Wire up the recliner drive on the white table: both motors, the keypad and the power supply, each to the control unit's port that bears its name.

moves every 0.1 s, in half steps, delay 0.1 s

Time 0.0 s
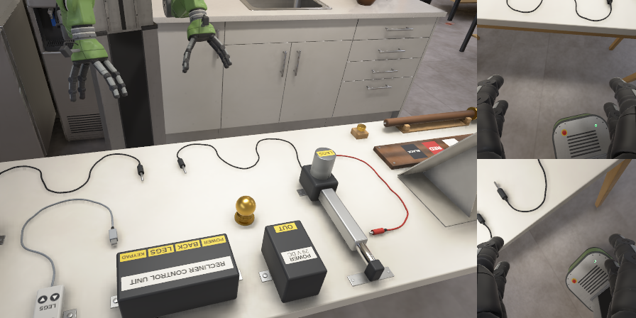C538 R407626474517592466407527526126t518426647i518574647m482574647r482426647e366605556 L480625534522578442406502466126t518574647i518426647m482426647r482574647e440606636

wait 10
Re502508496
hold
hold
hold
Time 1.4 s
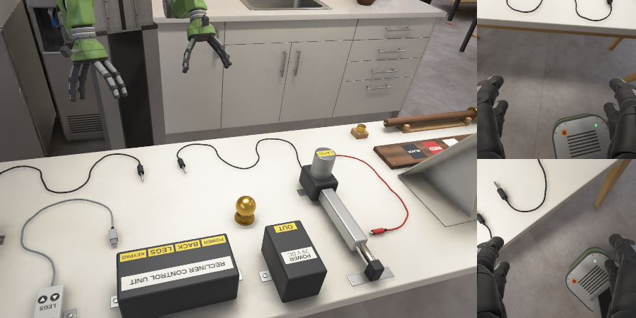C538 R407626474517592466407527526126t518426647i518574647m482574647r482426647e366606555 L480625534522578442406502466126t518574647i518426647m482426647r482574647e440606636

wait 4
B501500499
B506501496
B515502490
B526503484
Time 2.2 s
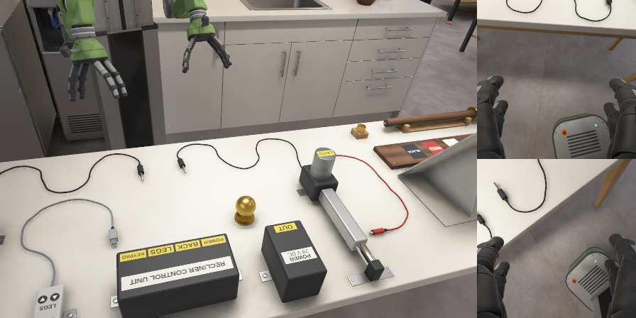C538 R407625474517592466407527526126t518426647i518574647m482574647r482426647e367606555 L480625533522578442406502467126t518574647i518426647m482426647r482574647e441606635

B535504477
B543504472
Re516566461 Le497498503 B551505467
B557505464
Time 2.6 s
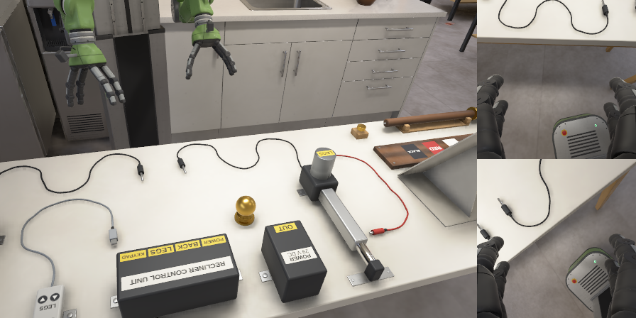C538 R408625463515592465409527532126t518426647i518574647m482574647r482426647e374606546 L485625518519578441404502473126t518574647i518426647m482426647r482574647e453607621

B560505461
B562505459
B565506458
B565506458
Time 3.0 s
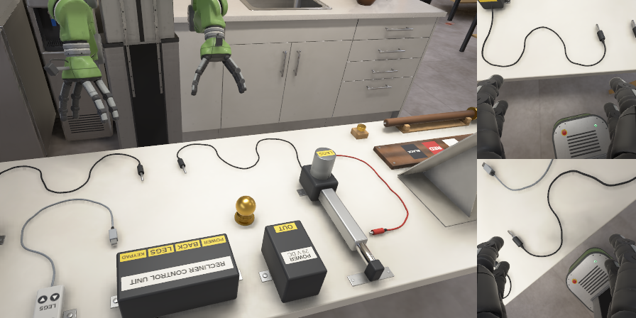C538 R410626443511592463413527542126t518426647i518574647m482574647r482426647e385615524 L492625488512578439401502484126t518574647i518426647m482426647r482574647e471606596

B562505460
B558505462
B554505465
B547505469
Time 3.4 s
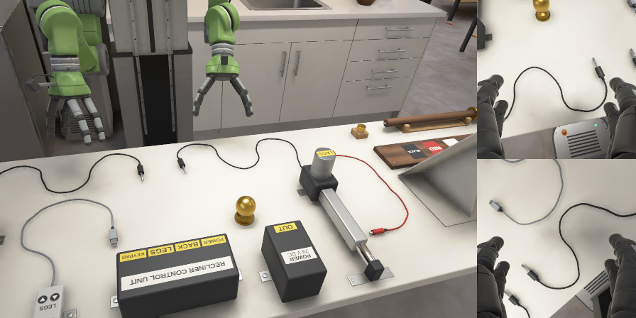C538 R409626421506592462419527552126t518426647i518574647m482574647r482426647e394614505 L496625457504579438400502495126t518574647i518426647m482426647r482574647e487606566

B539504474
B531503480
B522502486
B511502493
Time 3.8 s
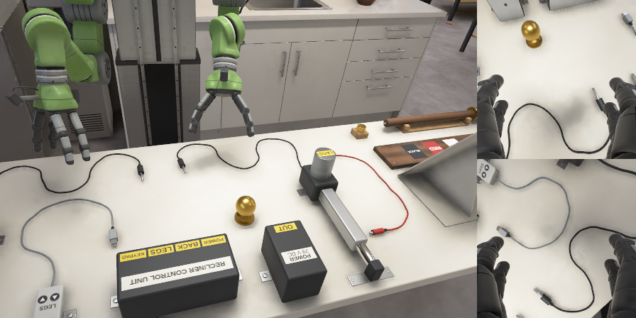C538 R406626407503593462423527558126t518426647i518574647m482574647r482426647e398614493 L496625436499579438400502503126t518574647i518426647m482426647r482574647e496606546

hold
hold
hold
hold
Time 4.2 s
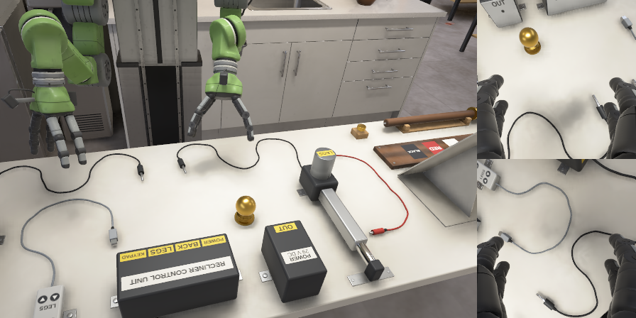C538 R405626406503592462424527559126t518426647i518574647m482574647r482426647e399614491 L496625433499578438400502505126t518574647i518426647m482426647r482574647e498606543

hold
hold
hold
hold
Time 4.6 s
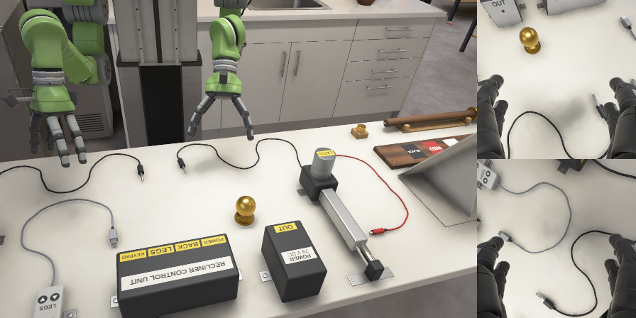C538 R405626406503592462424527559126t518426647i518574647m482574647r482426647e399614490 L496625433499578438400502505126t518574647i518426647m482426647r482574647e498606542

hold
R502500500500508496500t500503500i500497500m500497500r500503500 L509492482504494504500t500497500i500503500m500503500r500497500
R506500496502516492500t500508500i500492500m500492500r500508500 L518486459508488508500t500492500i500509500m500509500r500491500
R509500490505528488500t500512500i500488500m500488500r500512500 L530478434513480513500t500488500i500512500m500512500r500488500
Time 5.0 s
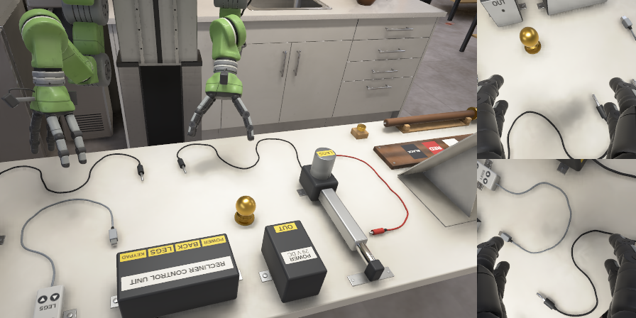C538 R406626406503592462425528561126t518427647i518573647m482573647r482427647e399615490 L496625432499579439400501503126t518573647i518427647m482427647r482573647e497607540

R511500487507536484500t500510500i500489500m500489500r500511500 L541472418517474515500t500489500i500511500m500511500r500489500
R515502485509546482500t500508500i500489500m500489500r500511500 L553468413519468517500t500492500i500511500m500511500r500489500
R519502485509556478500t500506500i500489500m500489500r500511500 L565468419519464517500t500494500i500511500m500511500r500489500
R521500485509562476500t500505500i500489500m500489500r500511500 L578468434517460517500t500495500i500511500m500511500r500489500
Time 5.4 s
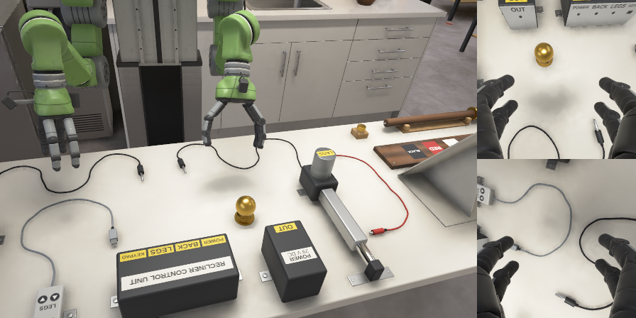C538 R408626404503594466447531579103t518440647i518559647m482559647r482441647e399614485 L505620416500585448402491485103t518560647i518441647m482441647r482559647e495611511

R521500485507564476500t500506500i500489500m500489500r500511500 L587472449517458515500t500495500i500511500m500511500r500489500
R521498485505566476500t500507500i500489500m500489500r500511500 L596478467515458515500t500493500i500511496m500511496r500489496
R521498485505568474500t500508500i500489500m500489500r500511500 L601482484513458513500t500492499i500511491m500511491r500489491
R521500485505568474500t500508500i500489500m500489500r500511500 L604488500509460511500t500491500i500512486m500512486r500488486
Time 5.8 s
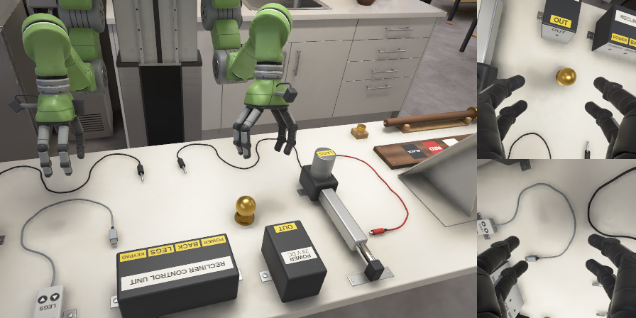C538 R412626400504595469494531595082t518448647i518546647m482546647r482454647e400615479 L523614404503592460412483455082t518553647i518455646m482455646r482545646e501604487

R521500485505568476500t500509500i500488500m500488500r500512500 L606492512508462506500t500491496i500512487m500512487r500488487e531468476
R521500487503566476500t500509500i500488500m500488500r500512500 L605496524508462506500t500491493i500511492m500511492r500489492
R521498487503568476500t500508500i500487500m500487500r500513500 L602500532508464506500t500491489i500511497m500511497r500489497
R521500485503568476500t500511500i500489500m500489500r500511500 L598508540506464506500t500488487i500511499m500511499r500489499e530482496
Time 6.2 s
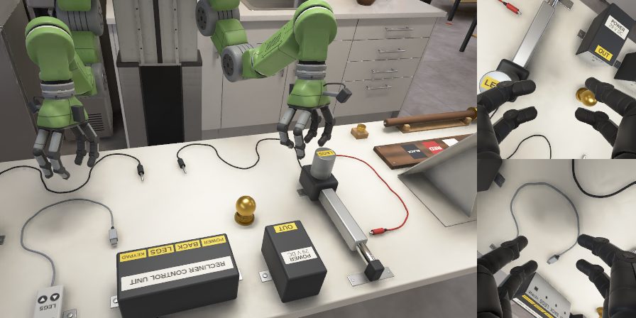C538 R417626396506595470546524586058t518458647i518532647m482532647r482468647e401615474 L545612406506594468430481431055t518541643i518470631m482470631r482530631e508597480

R521500485503566476500t500512500i500494500m500494500r500506500 L594512545506462504500t500490491i500505500m500505500r500495500
R519500485503562478500t500513500i500496500m500496500r500504500 L587520555508458506500t500492495i500504500m500504500r500495500
R517500487505558478500t500503499i500497499m500497499r500503499 L579528560510456509500t500494499i500502500m500502500r500498500
R515500491503550482500t500509497i500484495m500484495r500516495 L566540570510454509500t500495500
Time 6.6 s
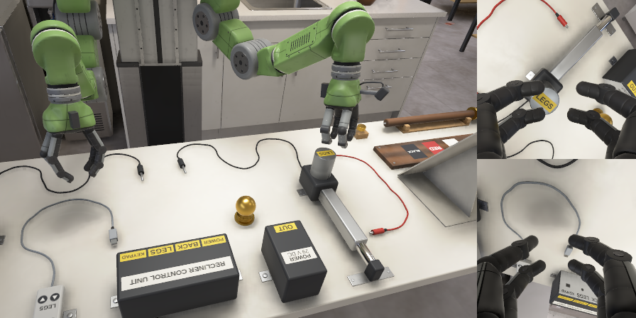C538 R422627393507595469583511554034t518472647i518523647m482523647r482477647e403616470 L566615415508596474454481414033t518528631i518479631m482479631r482521631e515594480

R510498493503540486500t500503500i500499500m500499500r500501500 L552550577512454509500t500493500
R506498494503528490500t500506499i500494498m500494498r500506498 L535558582511456511500t500496499i500503499m500503499r500497499
R504498498500518492500t500513496i500486494m500486494r500514494 L519562583511458511500t500493497i500509496m500509496r500490496
R500500500500508496500t500501500i500505501m500505501r500495501 L505564582514460509500t500500499i500501500m500501500r500499500
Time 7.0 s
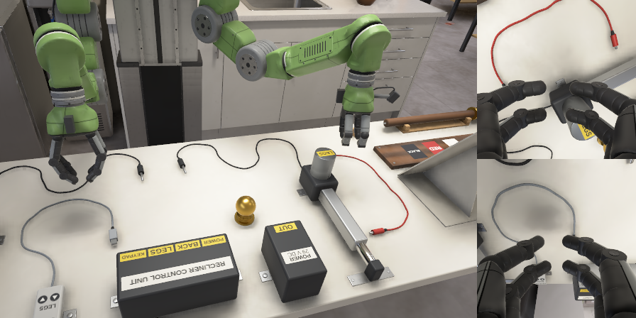C538 R424627391508595470596501527022t518478646i518516645m482516645r482484645e404616467 L578626431507599484486485402024t518521631i518481630m482481630r482519630e518597483

Rt500497502 L496566580514464509500t500499501i500498501m500498501r500503501
R498500502 L490564576512466509500t500501502r500505502
L488562571512468507500i500497501m500497501
L491548558510476505500
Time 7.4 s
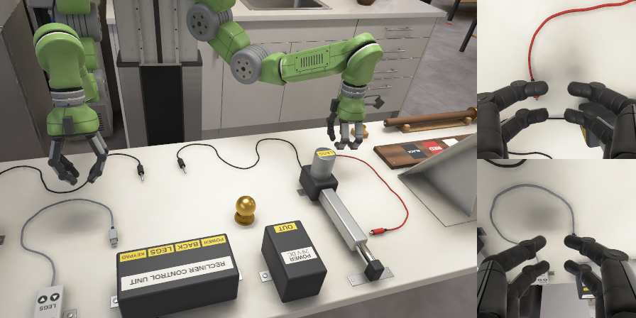C538 R425627390508595470597499523023t518480646i518519646m482519646r482481646e404617467 L578640448503600494514494401021t518519630i518482630m482482630r482518630e514602489

L492532540508484504500
L495516520
L498504506502498500500
hold
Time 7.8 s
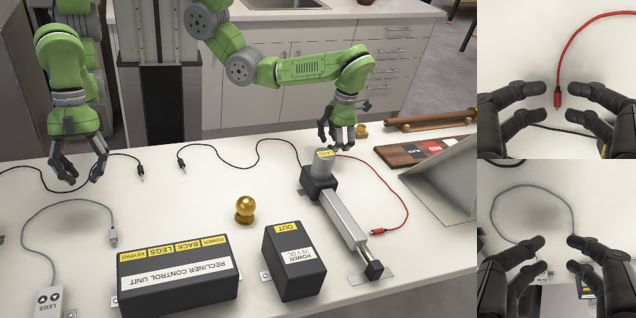C538 R425627390508595469597499523026t518479647i518521646m482521646r482479646e404617467 L576648457500600500527500404022t518519631i518481630m482481630r482518630e511605492

L498498502
hold
hold
R498498502 L498498502
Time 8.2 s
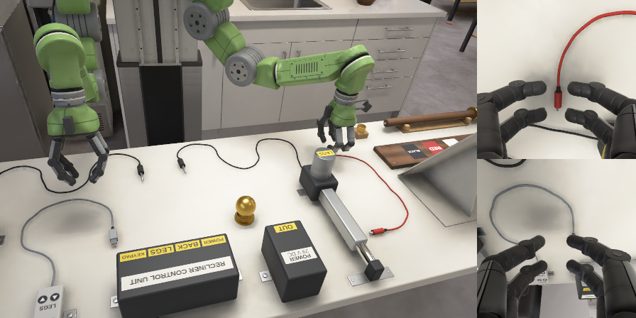C538 R425627390508595469597499523026t518479647i518521646m482521646r482479646e404617467 L576648457500600500527500404022t518519631i518481630m482481630r482518630e510605492

R496498504
L498498502
hold
hold
L494518498
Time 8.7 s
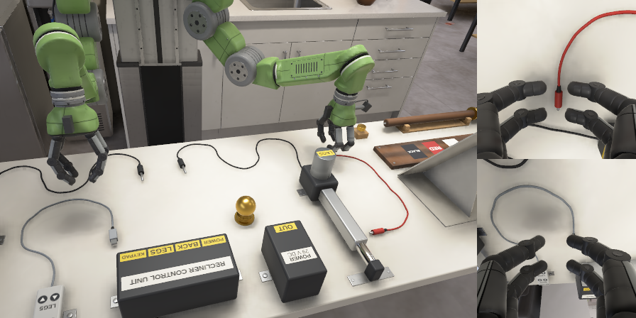C538 R424627391508595469597499523026t518479647i518521646m482521646r482479646e404616467 L576647457500600500527500404022t518519631i518481630m482481630r482518630e510605492

L492536496
L492542496
L496536498
L498532500
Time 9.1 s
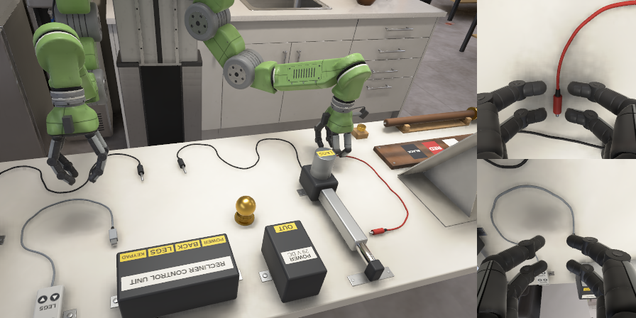C538 R424627391508595469597499523026t518479647i518521646m482521646r482479646e404616467 L575654456500600500527500404022t518519631i518481630m482481630r482518630e509608492

L498528500
L498516502
L496508502
Lr500501501
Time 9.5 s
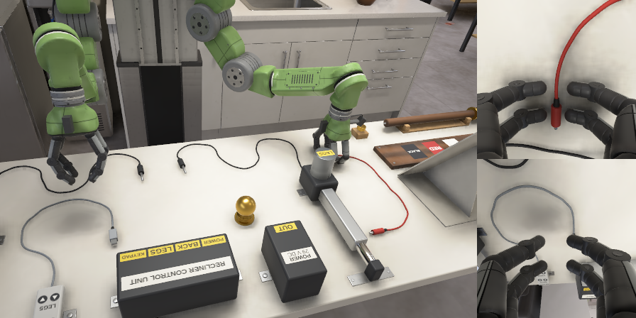C538 R424627391508595469597499523026t518479647i518521646m482521646r482479646e404616467 L575658456500600500527500404022t518519630i518481630m482481630r482518630e509610493

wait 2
L496502502m500499501
L496498502t500497501i500502501m500502501r500498501
L498496502t500495501i500504501m500504501r500496501
R500498502 Lt500495500i500505500r500495500
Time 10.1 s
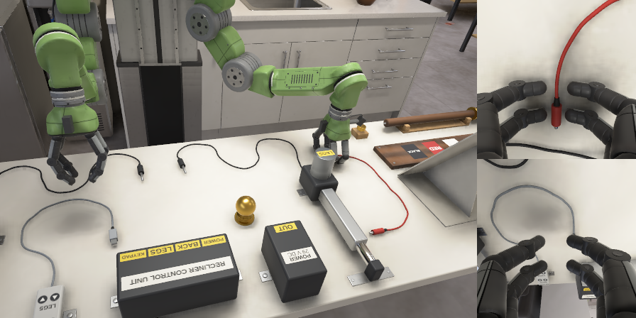C538 R424627391508595469597499523026t518479647i518521646m482521646r482479646e404616467 L575658456500600500527500404021t518518631i518481630m482481630r482518630e509610493

Lt500496500i500505500m500505500r500495500
Lt500497500i500505500m500505500r500495500
Lt500497500i500505500m500505500r500495500
Lt500497500i500505500m500501500r500500499
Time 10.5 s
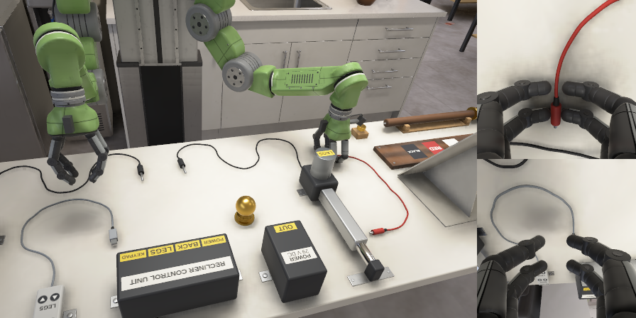C538 R425627391508595469597499523026t518479647i518521646m482521646r482479646e404616467 L575658456500600500527500404010t518513631i518487631m482486631r482513631e509610493

Lt500496500i500505500m500500499r500500499
Lt500496500i500505500
Lt500496500i500505500
Lt500496500i500506500
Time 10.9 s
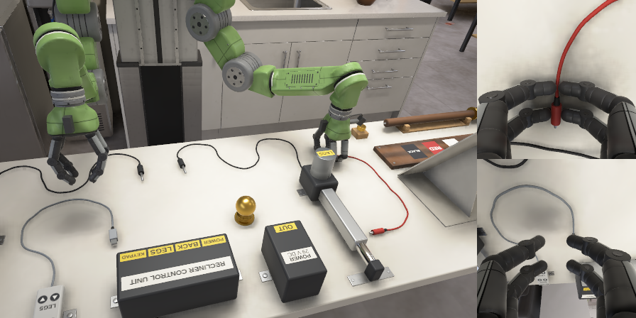C538 R425627391508595469597499523026t518479647i518521646m482521646r482479646e404616467 L575658456500600500527500404000t518509631i518492631m482486631r482513631e509610493

Lt500495499i500506499
Lt500499498i500503498m500501499r500498499
Lt500492493i500512491m500511494r500489494
Lt500486489i500520484m500520488r500480488
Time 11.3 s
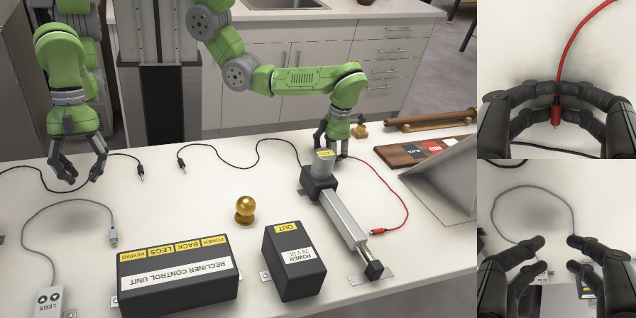C538 R424627391508595469597499523026t518479647i518521646m482521646r482479646e404616467 L575658456500600500527500404000t518508633i518493633m482486631r482513631e509610493

Lt500482486i500525479m500524483r500476483
L498494502t500483487i500524481m500523484
L498474502
L498454502
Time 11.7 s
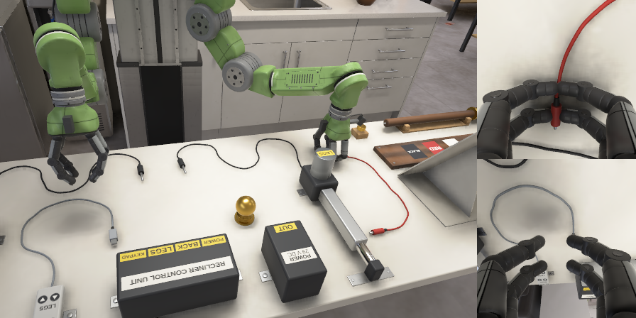C538 R425627391508595469597499523026t518479647i518521646m482521646r482479646e404616467 L575658456500600500527500404000t519507631i518495630m482489629r482511629e509610493

L498448502i500524481
L500454502
L500472502
hold
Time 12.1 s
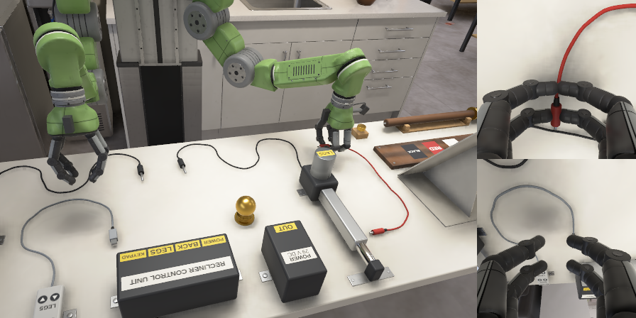C538 R425627391508595469597499523026t518479647i518521646m482521646r482479646e404616467 L575648456500600500527499404000t519507631i518495630m482489629r482511629e509606492

hold
hold
L501480484498490500500
L504460464496482502500
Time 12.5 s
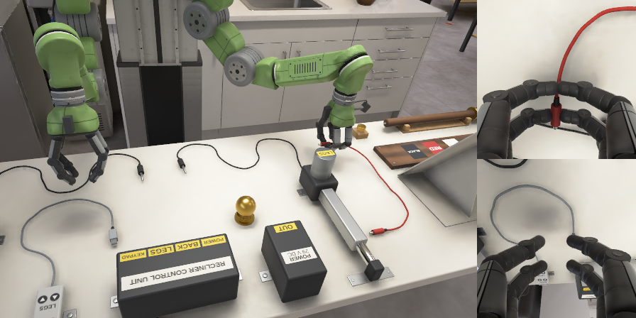C538 R425627391508595470597499523026t518479647i518521646m482521646r482479646e404616467 L575647456500600500528500404000t519507631i518495630m482489629r482511629e510605492

Re500502500 L507440444496474502500e532456474
L508428432496466504500
L508418424494462504500
L508418422492462504500
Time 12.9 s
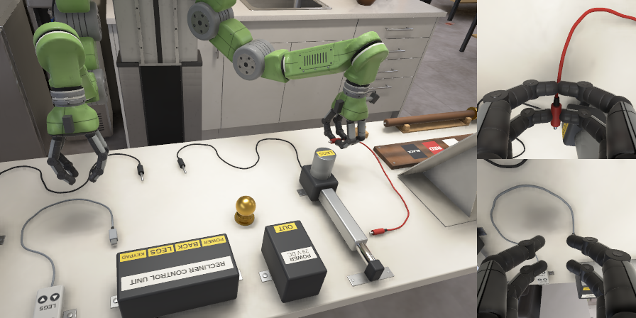C538 R425626391508595469597499523026t518479647i518521646m482521646r482479646e404616467 L577634443499600497548498412000t519507631i518495630m482489629r482511629e516597487

L506418422492462504500
L500422422494460506500
L489432415494458508500
L473444408495458510500
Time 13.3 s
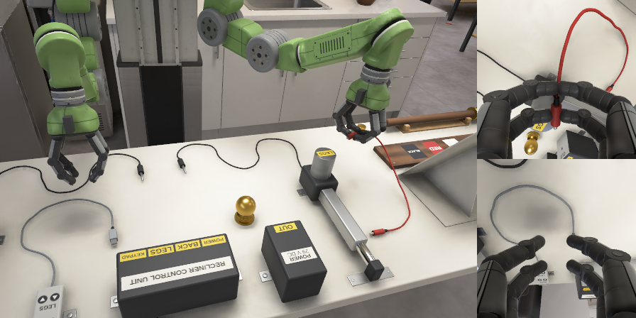C538 R425627391508595469597499523026t518479647i518521646m482521646r482479646e404616467 L578617426497600492571497430000t519507631i518495630m482489629r482511629e524587477

L457464405495458512500
L443480409497460514500
L431500416499460516500
L424514424499460518500
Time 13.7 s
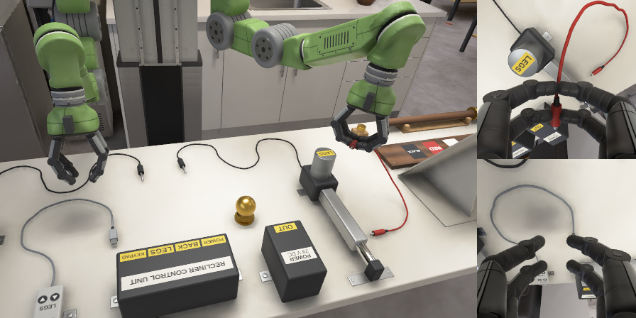C538 R425627391508595469597499523026t518479647i518521646m482521646r482479646e404616467 L568611405491599489589503454000t518507631i518495631m482489629r482511629e527579467

L419534437501460520500
L416552453505460522500
L418568469507460522500
L421576482509462523500
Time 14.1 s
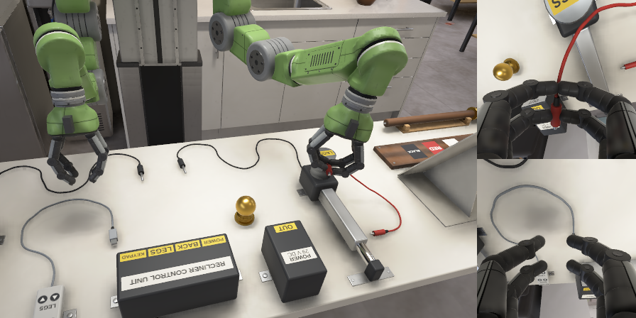C538 R425627391508595469597499523026t518479647i518521646m482521646r482479646e404616467 L551620393480597488597518483000t518507631i518495631m482489629r482511629e524585460

L420580490509464525500
L422580492511464525500
L426576492511466523500
L432570492511470521500
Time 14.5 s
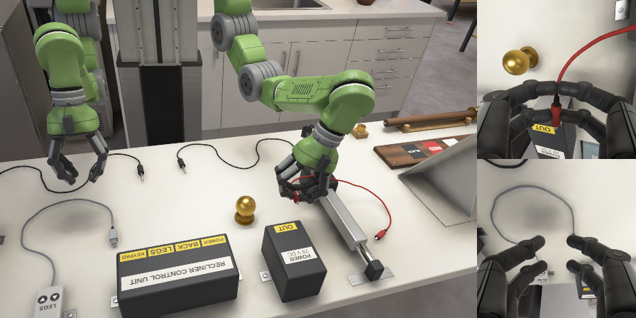C538 R425627391508595469597499523026t518479647i518521646m482521646r482479646e404616467 L534637389467594488593534511000t518507631i518495631m482489629r482511629e519601460

L448554495509478515500
L464534498505484510500
L482516501
L494504502500498502500
